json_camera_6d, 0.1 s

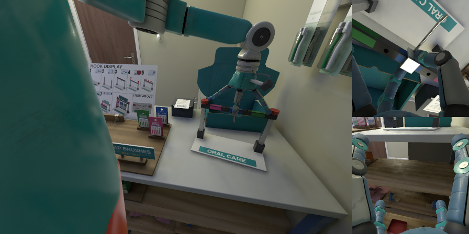R 223 365 189, -7 -55 83, 68 58 44, 126, tips 0 -73 123, 72 0 123, 0 72 123, -72 0 123. L 213 -32 462, -2 87 50, -53 42 -74, 19, tips 0 16 124, 96 0 109, 0 -16 123, -97 0 108. Base. Head 57 30. Camera 1226, 0 -86 -50
{"right": {"position": [0.223, 0.365, 0.189], "rotation": [0.729, -0.599, -0.331, 0.681, 0.585, 0.441], "gripper": 0.126, "thumb": [0.000, -0.073, 0.123], "index": [0.072, 0.000, 0.123], "middle": [0.000, 0.072, 0.123], "ring": [-0.072, 0.000, 0.123]}, "left": {"position": [0.213, -0.032, 0.462], "rotation": [0.850, 0.276, -0.448, -0.526, 0.419, -0.740], "gripper": 0.019, "thumb": [0.000, 0.016, 0.124], "index": [0.096, 0.000, 0.109], "middle": [0.000, -0.016, 0.123], "ring": [-0.097, 0.000, 0.108]}, "base": [0.000, 0.000, 0.000], "head": [0.998, 0.527]}

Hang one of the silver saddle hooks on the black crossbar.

{"right": {"position": [0.223, 0.365, 0.189], "rotation": [0.729, -0.599, -0.331, 0.681, 0.585, 0.442], "gripper": 0.126, "thumb": [0.000, -0.073, 0.123], "index": [0.072, 0.000, 0.123], "middle": [0.000, 0.072, 0.123], "ring": [-0.072, 0.000, 0.123]}, "left": {"position": [0.212, -0.031, 0.463], "rotation": [0.850, 0.276, -0.449, -0.527, 0.419, -0.739], "gripper": 0.015, "thumb": [0.000, 0.014, 0.122], "index": [0.096, 0.000, 0.109], "middle": [0.000, -0.014, 0.122], "ring": [-0.099, 0.000, 0.106]}, "base": [0.000, 0.000, 0.000], "head": [0.996, 0.527]}
